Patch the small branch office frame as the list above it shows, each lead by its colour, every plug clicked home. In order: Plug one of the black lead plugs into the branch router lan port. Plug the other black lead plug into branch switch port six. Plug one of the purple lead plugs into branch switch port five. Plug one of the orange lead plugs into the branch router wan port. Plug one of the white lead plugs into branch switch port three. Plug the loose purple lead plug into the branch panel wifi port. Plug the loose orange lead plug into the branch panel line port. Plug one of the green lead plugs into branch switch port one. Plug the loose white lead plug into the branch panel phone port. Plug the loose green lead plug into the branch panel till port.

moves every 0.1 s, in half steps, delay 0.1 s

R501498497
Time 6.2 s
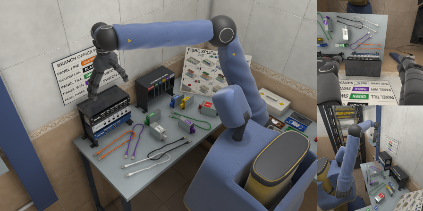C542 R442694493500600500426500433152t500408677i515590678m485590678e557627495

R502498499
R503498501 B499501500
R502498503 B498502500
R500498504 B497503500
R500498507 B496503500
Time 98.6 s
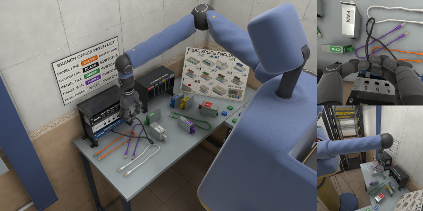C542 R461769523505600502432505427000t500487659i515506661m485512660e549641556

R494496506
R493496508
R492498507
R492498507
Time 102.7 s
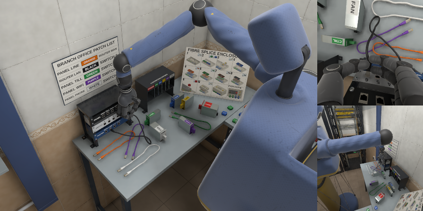C542 R458768527504600505437506423000t500487659i515506661m485512661e546635554

R491498508
R491498508501500502500
R489496509
R485496511
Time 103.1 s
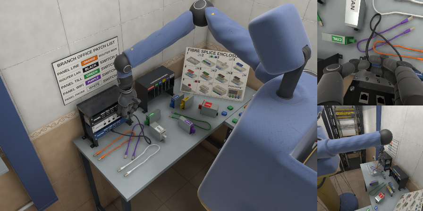C542 R457768528502600507437507422000t500487659i515506661m485512661e547635554

R485496513
R483496514
R481496515
R483496514
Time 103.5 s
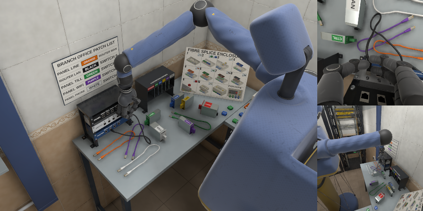C542 R457768529502600507437507422000t500487659i515506661m485512661e546636554

R483494514
R481494515
R499498498500500500500
R499496498
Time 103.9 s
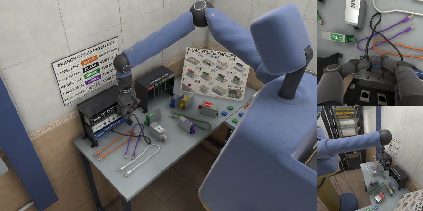C542 R456769529502600507437507423000t500487659i515506661m485512660e546636554

hold
hold
hold
hold
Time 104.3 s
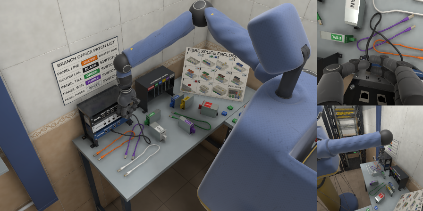C542 R456769529502600507437507422000t500487659i515506661m485512660e546636554

R497494499
R499494498t500512492i500490493m500489494
R501494497501500502500t500503496i500501496m500498497
Rt500494499i500511498m500505499
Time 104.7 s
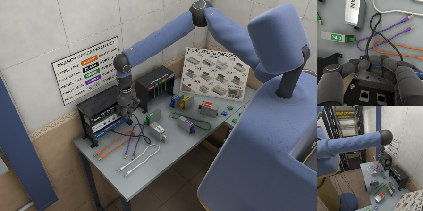C542 R456768529502600507437507422000t500487659i515506661m485512660e547636554

Rt500492500i500513499m500507499
Rt500491502i500512500m500507500
R501496495t500496501i500506501m500504501
Ri500502501
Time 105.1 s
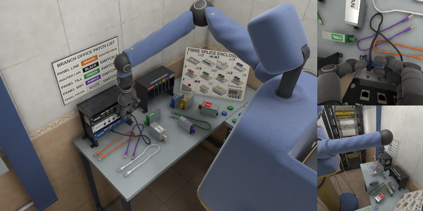C542 R456768529501600507437506422018t500479659i515519660m485519660e547635554

hold
Ri500499500m500499500
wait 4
R501498497
hold
hold
R517484481
R532472463500498500500
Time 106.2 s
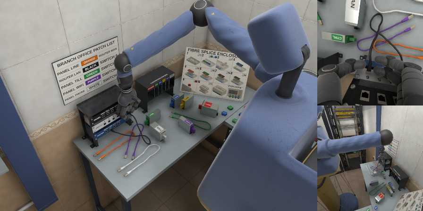C542 R457768529501600507437506422019t500478659i515520660m485519660e547635555

R543466443500484500500e514476504
R544470431499468498500e505470497
R532482431499452498500
R517494437499442498500
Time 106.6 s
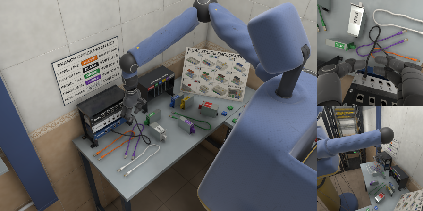C542 R464763519501600507446506416019t500478659i515520660m485519660e551630555

R508506445499438498500
R504510451499438498500
R501512458499438498500e480494486
R498512457499438498500e477492483
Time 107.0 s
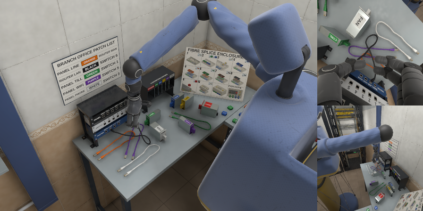C542 R467763508499600507487507401019t500478659i515520660m485519660e548627553

R497514458500438500500e477496483
R496516461500440500500
R495518464500438500500
R495520464500438500500
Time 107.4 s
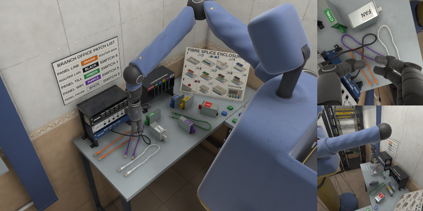C542 R466767500497600506531507405019t500478659i515520660m485519660e543625550

R495522464500438500500e477502483
R495524464500438500500e472502479
R495528464500438500500
R496534465500440500500
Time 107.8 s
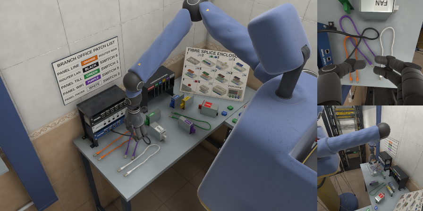C542 R465772492495600504570506429019t500478659i515520660m485519660e537625546

R496538470501444502500
R498542476501448502500
R499548482500454500500e489544501
R500552488500462500500e497564511
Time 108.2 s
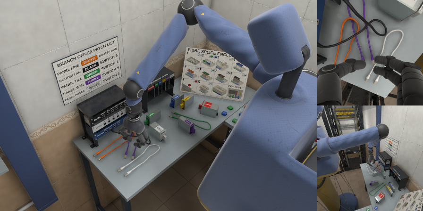C542 R464780487494600503593507463019t500478659i515520660m485519660e532629542

R500550493500472500500e499558510
R500542496501480502500
R500524496
hold
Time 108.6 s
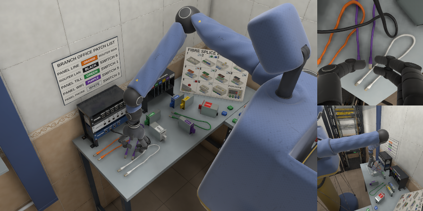C542 R464791485494600501599506485019t500478659i515520660m485519660e531639543

R501496497500500500500
hold
R499498498t500504500i500497500m500497500
R499508498499500498500t500503499i500498499m500498499
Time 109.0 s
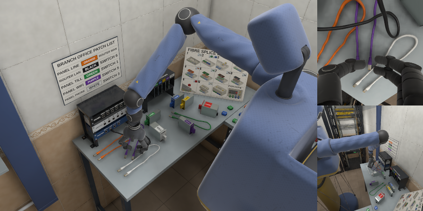C542 R464792485494600501599506486019t500478659i515520660m485519660e531640543

R501518497498500497500t500503500i500498500m500498500
R501526497t500502499i500498499m500498499
R500526496t500501500i500499500m500499500e500542504
R500522496t500501499i500498499m500498499e509550511
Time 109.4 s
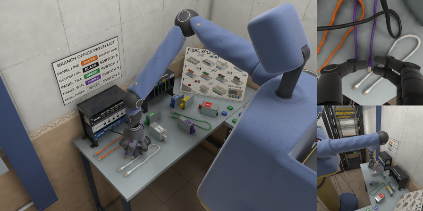C542 R464796485495600500599505486012t500482658i515517660m485517660e530643543

R501516497t500500501i500500501m500500501e511546512
R501514497e506530506
R499504498e500516500
R500502496
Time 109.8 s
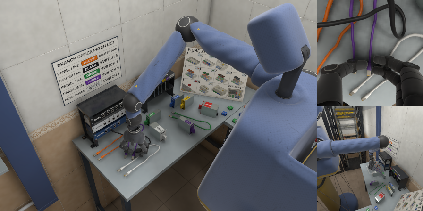C542 R464800485495600500599505486012t500482659i515517660m485516660e532650545

hold
hold
hold
hold
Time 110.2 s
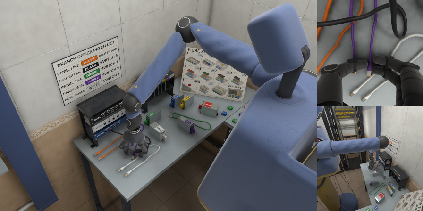C542 R464800485495600500599505486012t500482659i515517660m485516660e532651545

hold
R501500497t500501500i500498500m500499500
hold
hold
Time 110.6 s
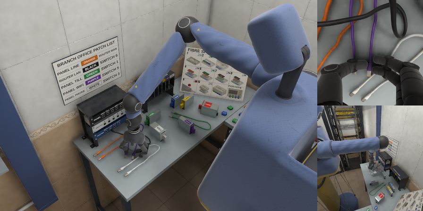C542 R464800485495600500599505486011t500483659i515516660m485516660e532651545

Rm500499500
hold
hold
Rt500505500i500495500m500495500
hold
